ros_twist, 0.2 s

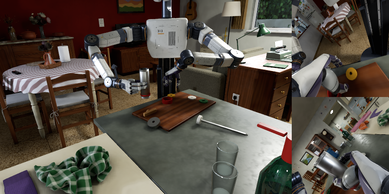R 515 -133 171, -17 99 0, 99 17 0, 46, tips 15 17 124, 24 78 125, 7 78 125, -10 43 56, -22 42 51. L 341 31 97, 0 0 -100, 50 86 0, 62, tips 15 -8 124, 24 -85 126, 6 -85 125, -10 -40 66, -22 -39 60. Base. Camera 1582 -23 519, -92 -9 -37, -8 100 -4

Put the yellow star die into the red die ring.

right_twist: {linear: {x: 0.000, y: 0.000, z: 0.000}, angular: {x: 0.00, y: 0.00, z: 0.00}}
right_gripper: {position: 0.032}
right_thumb: {thumb_x: 0.000, thumb_y: 0.000, thumb_z: 0.000}
right_index: {index_x: 0.000, index_y: 0.000, index_z: 0.000}
right_middle: {middle_x: 0.000, middle_y: 0.000, middle_z: 0.000}
right_ring: {ring_x: 0.000, ring_y: 0.000, ring_z: 0.000}
right_little: {little_x: 0.000, little_y: 0.000, little_z: 0.000}
left_twist: {linear: {x: -0.046, y: -0.014, z: -0.097}, angular: {x: 0.00, y: 0.00, z: -0.31}}
left_gripper: {position: 0.063}
left_thumb: {thumb_x: 0.000, thumb_y: 0.000, thumb_z: 0.000}
left_index: {index_x: 0.000, index_y: 0.000, index_z: 0.000}
left_middle: {middle_x: 0.000, middle_y: 0.000, middle_z: 0.000}
left_ring: {ring_x: 0.000, ring_y: 0.000, ring_z: 0.000}
left_little: {little_x: 0.000, little_y: 0.000, little_z: 0.000}
cmd_vel: {linear: {x: 0.000, y: 0.000}, angular: {z: 0.00}}
